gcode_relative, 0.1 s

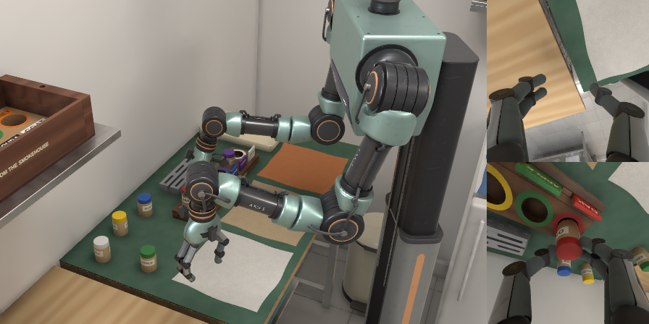R 502 -200 98, 32 4 -94, -11 99 0, 32, tips 0 -25 146, 12 24 146, -12 24 147. L 449 225 178, 0 0 -100, -80 -61 0, 66, tips 0 42 146, 12 -41 146, -12 -41 146. Base. Camera 410 1232 1106, -4 -84 -54, -100 4 2

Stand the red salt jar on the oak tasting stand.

T1 G91 G1 X0.0 Y-0.7 Z-0.6 A0.0 B0.0 C0.0 S17.1
T2 G91 G1 X0.0 Y0.0 Z0.0 A0.0 B0.0 C0.0 S66.3
